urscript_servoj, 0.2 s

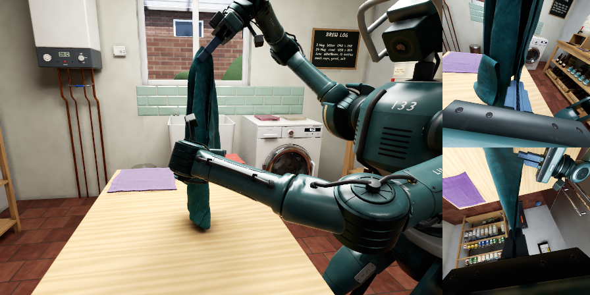R joints 141 37 -103 89 -81 80 -130, 532 -171 1281, 67 5 -74, -4 100 3, 3. L joints 76 12 -71 59 138 -67 -76, 522 -105 1021, -28 -91 -29, -96 30 -1, 3. Torso joints 353. Base. Camera 588 562 1230, -14 -96 -26, -99 14 1
servoj([2.4581, 0.6462, -1.7969, 1.5565, -1.4154, 1.4001, -2.2733]) # right
rq_move(249) # right
servoj([1.3189, 0.2124, -1.2352, 1.0243, 2.4135, -1.1740, -1.3330]) # left
rq_move(249) # left
set_torso([0.353])
set_base([0.000, 0.000, 0.0000])

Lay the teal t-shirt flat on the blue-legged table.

servoj([2.4594, 0.6443, -1.7960, 1.5540, -1.4148, 1.4022, -2.2756]) # right
rq_move(255) # right
servoj([1.3283, 0.2324, -1.2386, 1.0528, 2.4081, -1.1651, -1.3062]) # left
rq_move(255) # left
